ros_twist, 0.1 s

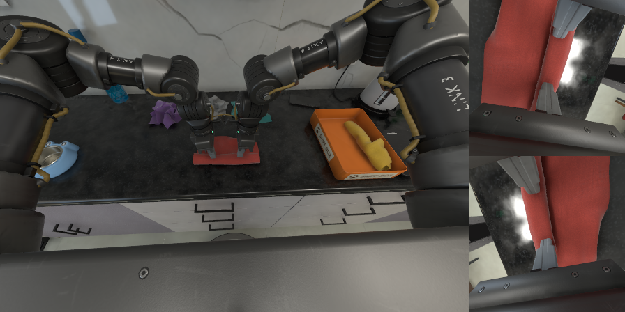R 455 -44 38, -11 14 -99, 99 1 -11, 0. L 455 59 39, -11 -14 -98, -99 1 11, 0. Base. Head -3 56. Camera 120 -4 521, 56 -3 -83, -5 -100 0

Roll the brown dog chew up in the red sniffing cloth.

right_twist: {linear: {x: 0.019, y: 0.001, z: -0.003}, angular: {x: 0.00, y: 0.00, z: 0.00}}
right_gripper: {position: 0.000}
left_twist: {linear: {x: 0.027, y: -0.002, z: -0.001}, angular: {x: 0.00, y: 0.00, z: 0.00}}
left_gripper: {position: 0.000}
cmd_vel: {linear: {x: 0.000, y: 0.000}, angular: {z: 0.00}}
head: {pan: 0.00, tilt: 0.00}
